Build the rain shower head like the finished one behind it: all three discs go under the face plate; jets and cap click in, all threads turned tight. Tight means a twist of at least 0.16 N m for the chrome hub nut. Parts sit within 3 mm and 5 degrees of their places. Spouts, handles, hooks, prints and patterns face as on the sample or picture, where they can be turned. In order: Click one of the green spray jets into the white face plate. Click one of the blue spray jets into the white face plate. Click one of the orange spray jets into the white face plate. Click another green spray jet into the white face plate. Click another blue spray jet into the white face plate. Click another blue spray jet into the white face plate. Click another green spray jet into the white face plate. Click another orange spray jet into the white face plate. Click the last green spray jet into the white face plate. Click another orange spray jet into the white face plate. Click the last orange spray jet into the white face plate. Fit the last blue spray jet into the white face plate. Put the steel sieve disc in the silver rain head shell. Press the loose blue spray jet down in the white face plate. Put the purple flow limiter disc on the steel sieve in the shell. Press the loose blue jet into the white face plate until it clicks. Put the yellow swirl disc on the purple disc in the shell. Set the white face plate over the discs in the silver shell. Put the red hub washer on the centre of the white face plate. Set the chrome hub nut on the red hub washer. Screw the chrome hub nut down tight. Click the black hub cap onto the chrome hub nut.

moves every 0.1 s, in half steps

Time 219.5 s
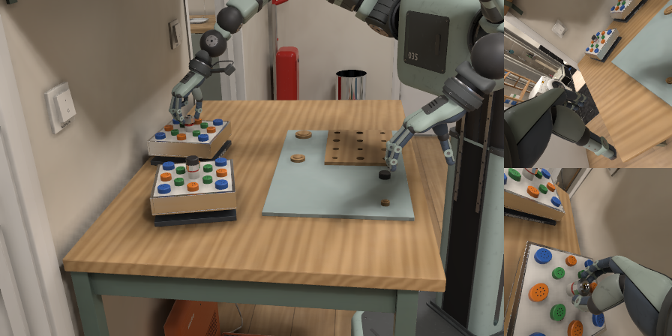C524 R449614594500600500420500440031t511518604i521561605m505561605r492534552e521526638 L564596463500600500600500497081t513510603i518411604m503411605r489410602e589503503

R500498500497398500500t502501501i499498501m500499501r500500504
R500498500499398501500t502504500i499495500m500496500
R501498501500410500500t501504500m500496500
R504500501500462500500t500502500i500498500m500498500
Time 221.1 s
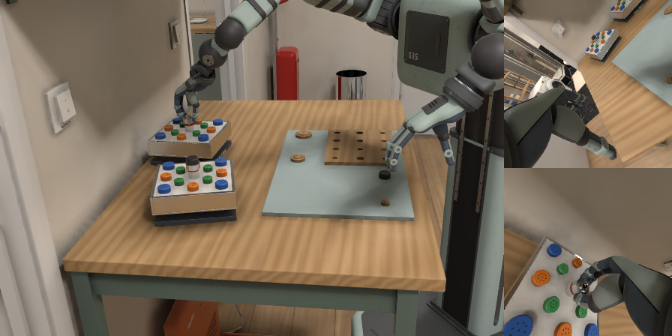C524 R449615595500600501423500563022t511522604i520557605m505556604r492534549e519533608 L564596463500600500600500497081t513510603i518411604m503411605r489410602e589503503

R501496496499540501500t500501500i500501500m500501500
R501496499500480500500t501500500i500501500m500501500e496494521
R504498501500432500500t501500500i500501500
R504498501499408499500t501499500i500502500m500500499
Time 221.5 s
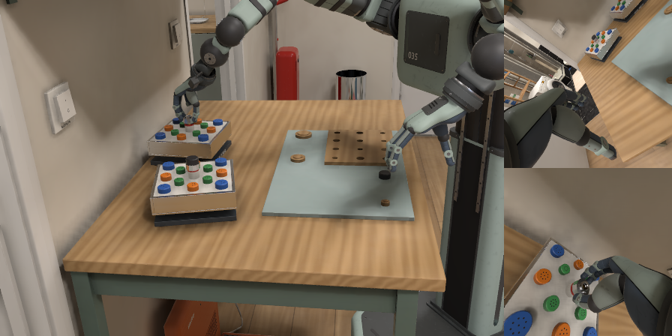C524 R449614594500600501418499558026t511520604i520558605m505559605r492534550e518532611 L564597463500600500600500497081t513510603i518411604m503411605r489410602e589503503

R504500501499400499500t500499500i500502500m500501500
R504500501499400499500m500501500
R504500501499400499500t500499499m500501500
R501500501499398499500
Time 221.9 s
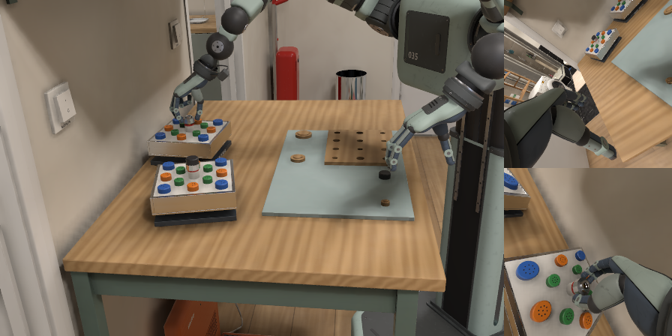C524 R450615594501600501403501477029t511519604i520560605m505560605r492534550e520525632 L564596463500600500600500497081t513510603i518411604m503411605r489410602e589503503

R501498501497398500500
R501498501497398500500r500500501
R500498500500396500500t501499501i500499500m500500501r500500506
R499498501500398500500t501503501i500495500m500497501
